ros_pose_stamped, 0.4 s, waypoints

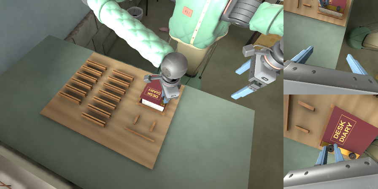R 723 149 925, 0 0 -100, -69 -73 0, 22. L 605 356 1074, 5 -24 -97, -98 -19 0, 110. Base. Camera 1087 260 1530, -45 -29 -85, -57 82 2
right_pose: {position: {x: 0.7230, y: 0.1487, z: 0.9246}, orientation: {x: -0.929, y: 0.370, z: 0.001, w: 0.002}}
right_gripper: {position: 0.0216}
left_pose: {position: {x: 0.6050, y: 0.3565, z: 1.0742}, orientation: {x: 0.764, y: -0.633, z: 0.094, w: 0.077}}
left_gripper: {position: 0.1100}
base: {forward: 0.0000, left: 0.0000, turn_left: 0.000}

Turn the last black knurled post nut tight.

right_pose: {position: {x: 0.7228, y: 0.1487, z: 0.9251}, orientation: {x: -0.688, y: 0.726, z: 0.000, w: 0.001}}
right_gripper: {position: 0.0000}
left_pose: {position: {x: 0.6048, y: 0.3566, z: 1.0743}, orientation: {x: 0.764, y: -0.633, z: 0.095, w: 0.078}}
